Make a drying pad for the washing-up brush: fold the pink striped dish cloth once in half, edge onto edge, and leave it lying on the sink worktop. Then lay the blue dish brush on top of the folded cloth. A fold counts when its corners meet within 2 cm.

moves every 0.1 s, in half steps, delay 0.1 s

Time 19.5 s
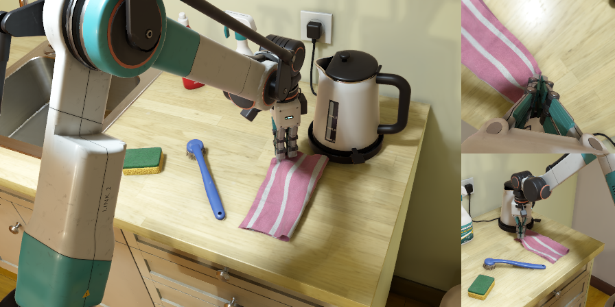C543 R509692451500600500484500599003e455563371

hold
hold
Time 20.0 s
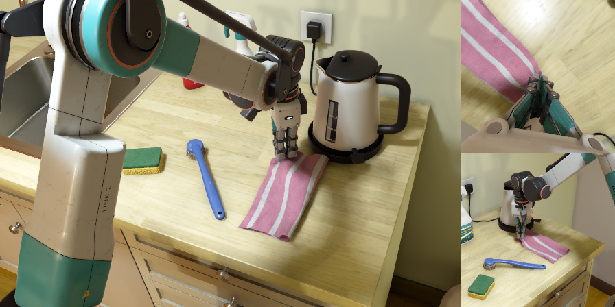C543 R509692450500600500484500599003e455562371

hold
hold
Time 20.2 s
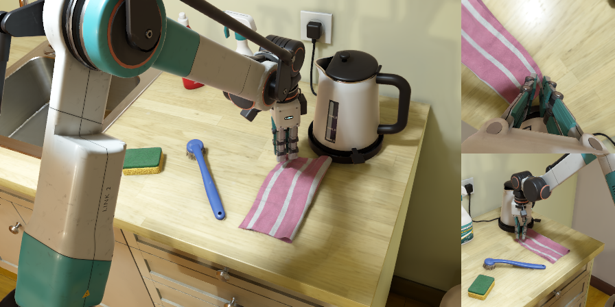C543 R509692451500600500484500599024e455563371

hold
R498504500
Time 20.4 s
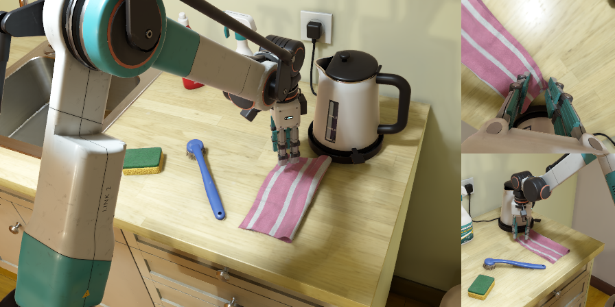C543 R509692451500600500484500599040e455563371

R495516503
R493524507
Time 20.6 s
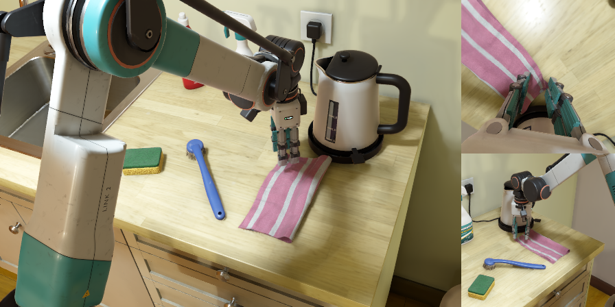C543 R509692451500600500484500599040e455563371

R495524507
R496514515
